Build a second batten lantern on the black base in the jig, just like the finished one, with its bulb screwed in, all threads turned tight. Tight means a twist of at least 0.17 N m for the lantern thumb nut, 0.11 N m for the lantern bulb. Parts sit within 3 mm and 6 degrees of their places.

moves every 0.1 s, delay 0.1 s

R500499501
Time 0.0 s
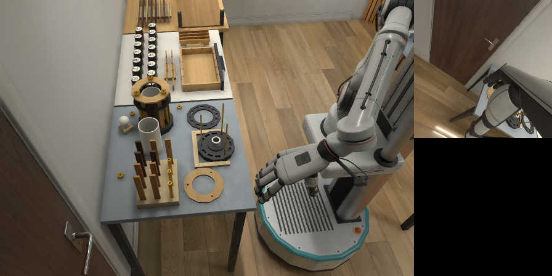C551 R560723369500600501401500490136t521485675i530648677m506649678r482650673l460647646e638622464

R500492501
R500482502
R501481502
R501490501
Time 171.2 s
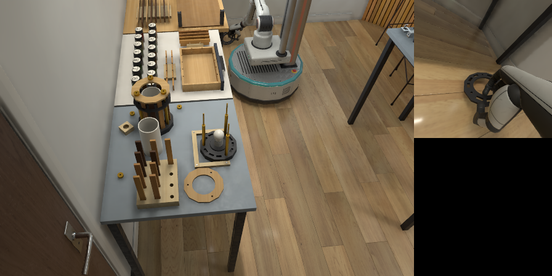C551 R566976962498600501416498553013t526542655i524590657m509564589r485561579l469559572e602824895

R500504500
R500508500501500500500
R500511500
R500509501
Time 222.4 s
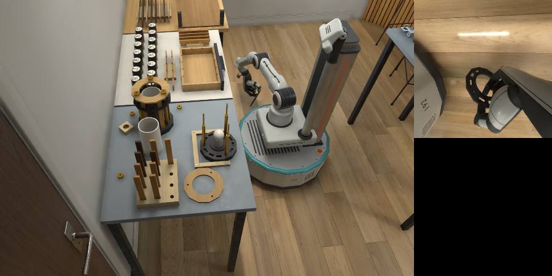C551 R605950727581530450475595517014t524542655i525590657m509564589r486561579l469560572e588833681

B507572500
B507571499
B507570499
B507568500
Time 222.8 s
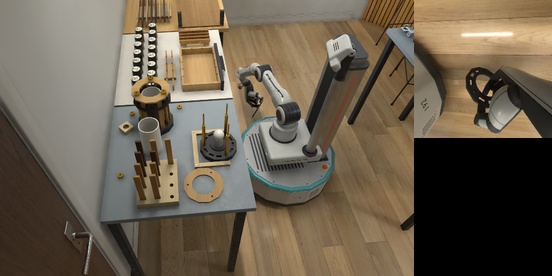C551 R606950695581530450475595517014t524542655i525590657m509564589r486561579l469560572e589833649

B506566500
B506564500
B506562500
B506560500
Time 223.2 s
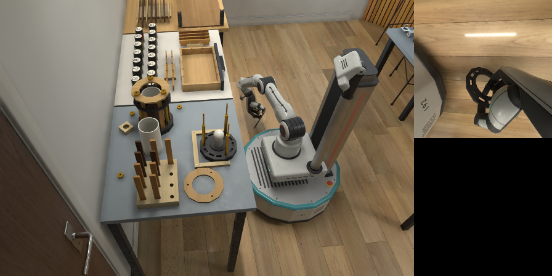C551 R607950666581530450475595517013t524542655i525590657m509564589r486561579l469560572e590833620

B506558500
B506556500
B506553500
B505551500
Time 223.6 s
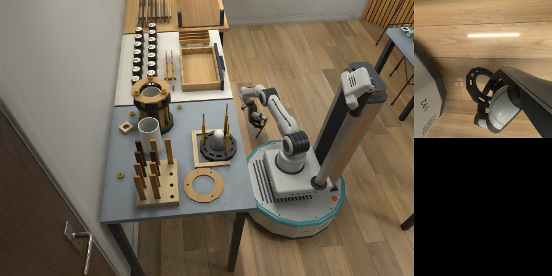C551 R608950641581530450475595517013t524542655i525590657m509564589r486561579l469560572e591833595

B504547499
B504544499
B504541500
B504538500
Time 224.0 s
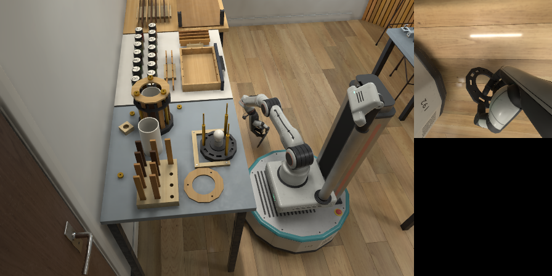C551 R609950619581530450475595517013t524542655i525590657m509564589r486561579l469560572e591833574

B503536500
B503532500
B503528500
B503525500
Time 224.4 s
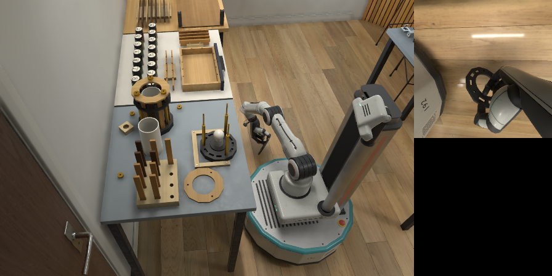C551 R609950604581530450475595517013t524542655i525590657m509564589r486561579l469560572e592833558

B502522500
B501518500
B501514500
B501511500
